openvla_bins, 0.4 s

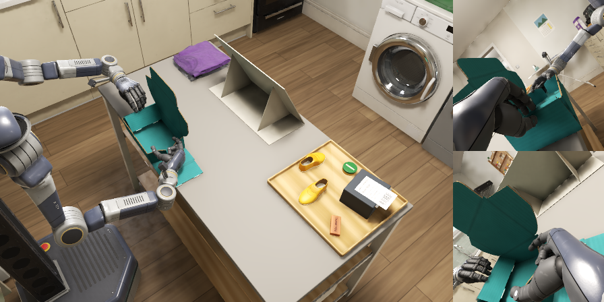R -228 -26 1394, -57 -59 57, 82 -42 39, 49, tips 17 2 124, 15 89 125, 6 43 75, -10 40 66, -21 39 60. L -362 -167 1508, 43 88 20, -44 1 90, 8, tips 15 -37 124, 21 -60 126, 4 -60 126, -12 -58 121, -27 -59 109. Base. Camera 1111, 0 -65 -76

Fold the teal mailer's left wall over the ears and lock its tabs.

128 128 128 128 128 128 155 128 129 128 128 129 128 128 129 128 128 128 128 128 128 128 129 131 129 134 124 131 0 128 128 128 127 129 128 128 130 127 128 128 128 128 128 128 128 128 128
